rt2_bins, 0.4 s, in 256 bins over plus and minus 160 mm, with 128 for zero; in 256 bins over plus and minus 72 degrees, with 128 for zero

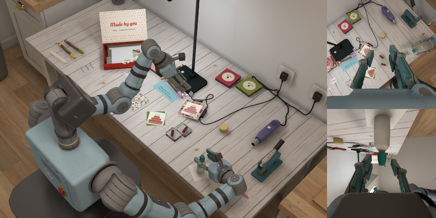R 491 -172 113, 23 89 -40, -97 25 0, 50. L 579 44 328, 45 -32 -83, -60 -80 -2, 40. Camera -310 -784 1527, 46 49 -75, 73 -69 0

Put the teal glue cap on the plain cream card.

0 128 127 128 129 128 129 179 128 128 128 128 128 128 169
